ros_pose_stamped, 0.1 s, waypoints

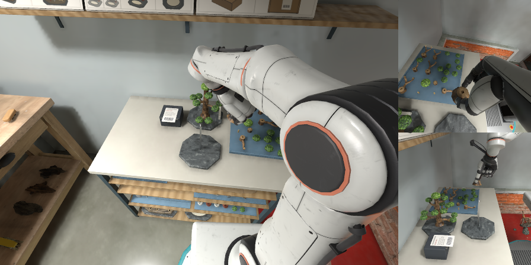R 559 22 283, 38 0 -93, -33 -93 -14, 18, tips 22 40 176, 22 94 178, 9 64 89, -15 61 79, -31 59 72. Base. Camera 19 159 786, 65 2 -76, 3 -100 0
pose: {position: {x: 0.5594, y: 0.0223, z: 0.2835}, orientation: {x: -0.964, y: 0.180, z: -0.190, w: 0.036}}
gripper: {position: 0.0177}
thumb: {thumb_x: 0.0223, thumb_y: 0.0403, thumb_z: 0.1761}
index: {index_x: 0.0222, index_y: 0.0942, index_z: 0.1781}
middle: {middle_x: 0.0091, middle_y: 0.0645, middle_z: 0.0888}
ring: {ring_x: -0.0146, ring_y: 0.0610, ring_z: 0.0792}
little: {little_x: -0.0312, little_y: 0.0592, little_z: 0.0720}
base: {forward: 0.0000, left: 0.0000, turn_left: 0.000}

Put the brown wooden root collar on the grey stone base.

pose: {position: {x: 0.5478, y: 0.0882, z: 0.2805}, orientation: {x: -0.951, y: 0.256, z: -0.175, w: -0.008}}
gripper: {position: 0.0029}
thumb: {thumb_x: 0.0225, thumb_y: 0.0518, thumb_z: 0.1735}
index: {index_x: 0.0236, index_y: 0.0826, index_z: 0.1754}
middle: {middle_x: 0.0091, middle_y: 0.0645, middle_z: 0.0887}
ring: {ring_x: -0.0146, ring_y: 0.0608, ring_z: 0.0792}
little: {little_x: -0.0305, little_y: 0.0591, little_z: 0.0720}
base: {forward: 0.0001, left: 0.0004, turn_left: 0.001}
